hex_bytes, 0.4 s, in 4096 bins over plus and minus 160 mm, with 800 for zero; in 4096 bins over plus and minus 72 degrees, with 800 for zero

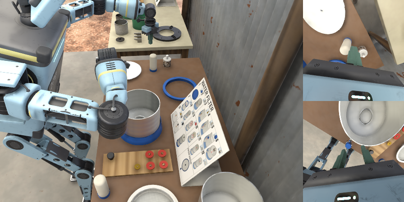R -182 718 785, -1 100 1, 78 1 -62, 45. L -14 773 1362, 0 100 0, 68 0 73, 0. Base. Camera 962, -1 69 72, 100 1 0

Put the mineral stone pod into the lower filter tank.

7FF805801800800800961800800800800800800FFFCAB7C1803
